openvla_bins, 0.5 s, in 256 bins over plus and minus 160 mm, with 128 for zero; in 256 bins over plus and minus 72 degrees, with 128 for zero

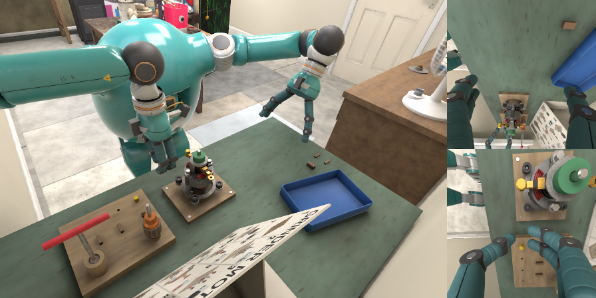R -148 30 582, -5 75 66, 63 54 -56, 17, tips 0 -18 145, 12 17 147, -12 16 146. L 173 -71 710, -38 85 36, 63 53 -57, 126, tips 0 75 145, 12 -74 147, -12 -74 147. Base. Camera 526, 7 -76 -65

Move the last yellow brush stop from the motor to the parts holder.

159 93 132 121 206 197 36 128 128 128 128 128 128 128 128 128 128 128 128 128 128 128 255 128 128 128 128 128 128 128 128 128 128 128 128
